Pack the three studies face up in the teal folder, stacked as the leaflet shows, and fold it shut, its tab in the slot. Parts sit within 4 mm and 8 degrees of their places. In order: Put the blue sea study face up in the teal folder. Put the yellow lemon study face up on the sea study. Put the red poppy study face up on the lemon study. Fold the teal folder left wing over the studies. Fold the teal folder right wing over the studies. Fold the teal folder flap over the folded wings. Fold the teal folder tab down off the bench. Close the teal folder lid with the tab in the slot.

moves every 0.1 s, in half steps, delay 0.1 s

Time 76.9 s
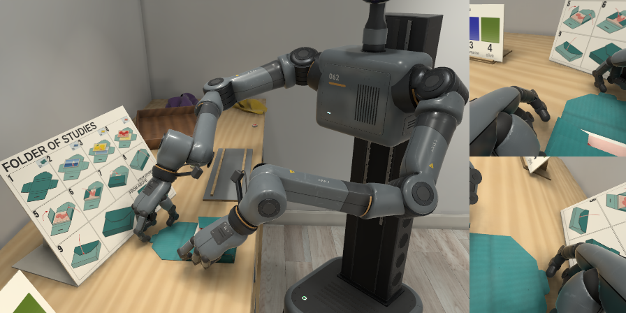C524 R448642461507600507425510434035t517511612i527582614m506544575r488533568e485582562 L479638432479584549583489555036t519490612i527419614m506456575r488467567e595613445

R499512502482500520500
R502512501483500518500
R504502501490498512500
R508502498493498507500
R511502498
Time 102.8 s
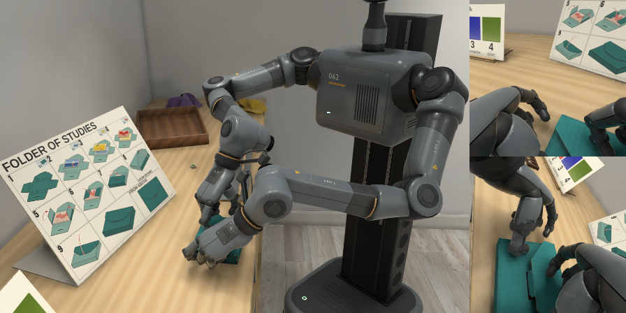C524 R488633457511599509425514435035t517511612i527582613m506544575r488533568e485580559 L482638432479585549584489554035t519488612i527419614m506456575r488467567e598614445

hold
R500506500 L501504498
L498504499
L496504499
L494504501
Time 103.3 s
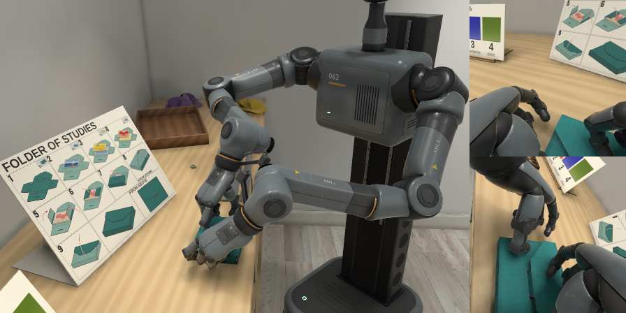C524 R488634457510599509425514435035t517511612i527582613m506544575r488533568e486580559 L481638432479585549584489554036t519489612i527419614m506456575r488467567e597613445

R500504500 L494504501
R500512500
R500520500
R500516500
R501508503
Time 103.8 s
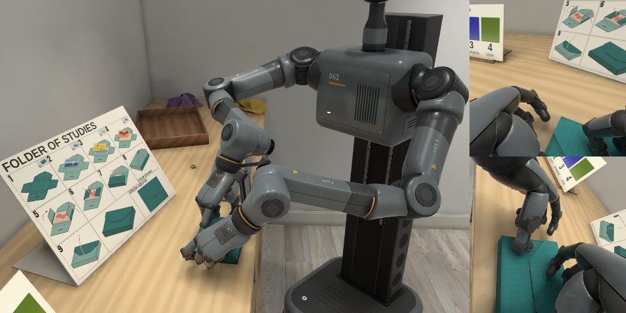C524 R488635457510599508425513435035t517511612i527581613m506544575r488533568e486581559 L481638432479585549584489554035t518489612i527419614m506456575r488467567e597613445

R502490511502500501500
R504472519498500503500
R505462529491500511500
R506468538486500517500
R509472542484500521500e492492552
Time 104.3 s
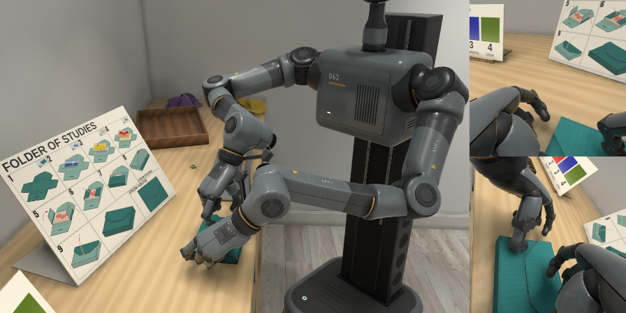C524 R489629462504600504424505435035t517511612i527582613m506544575r488533568e484580567 L481638432480585549584489554036t518490612i527419614m506456575r488467567e597613445

R509476537483500518500e494490549
R505486522491500511500
hold
R498500499
hold
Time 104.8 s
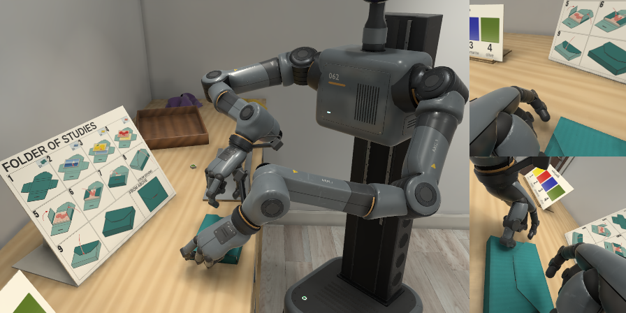C524 R491625468493600494424491435035t517511612i527582613m506544575r488533568e483578574 L481638432480585549584489554036t518490612i527419614m506456575r488467567e597613445

hold
hold
R500500500
hold
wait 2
R508486527490504512500 L500478493
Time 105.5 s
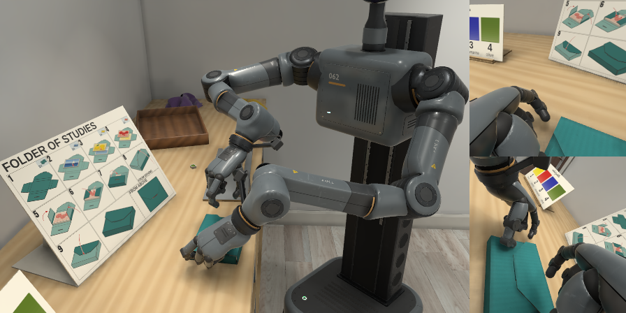C524 R491625468493600495424491435035t517511612i527582613m506544575r488533568e483578574 L481638432479585549584489554036t518490612i527419614m506456575r488467567e597613445

R520474554482508524500 L505452484496500502500
R525470567480510527500 L518438476487502508500
R527470568479510529500 L529442471478506515500
R528470564479510529500 L533448464475506517500e544498476
R525474557481510526500 L535452461475506517500
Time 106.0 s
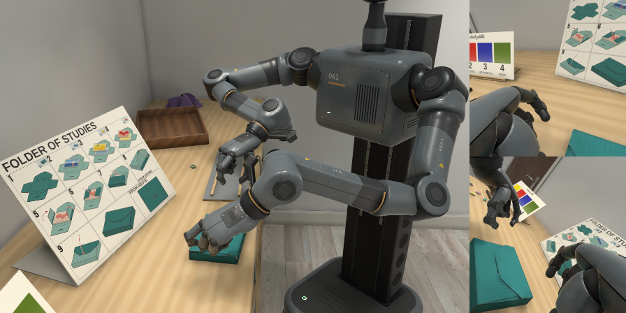C524 R497616485466591476426458448035t517511612i527582613m506544575r488533568e485580587 L486622423471589536586507551035t517489612i527419614m506456575r488467567e603611440

R515484536487508516500e507516519 L535454461475508517500
Re503512507 L534452463475508517500
R501500503 L534452463475506517500
L532458466477506513500
R500500500 L519474479485504509500
